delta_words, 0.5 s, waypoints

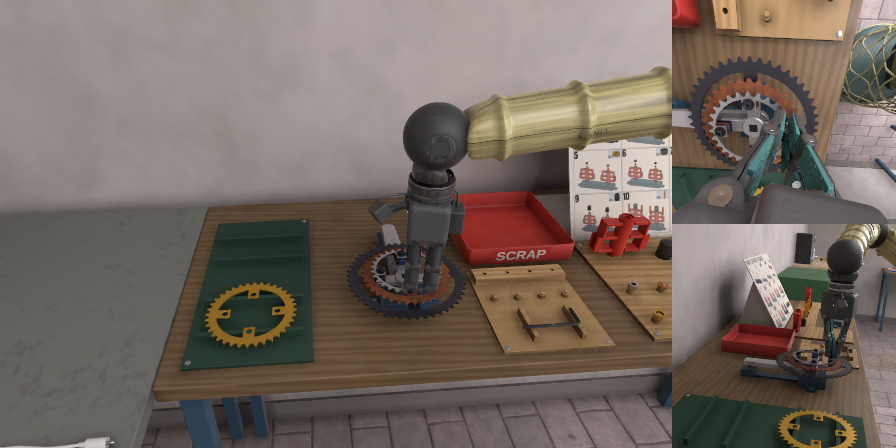R 124 463 558, -1 100 0, -18 0 -98, 8. Camera 558, -1 55 84, 100 2 0

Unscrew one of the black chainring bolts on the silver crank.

R left 4 down 1 away 15 tipaway 1 ccw 61 close 8
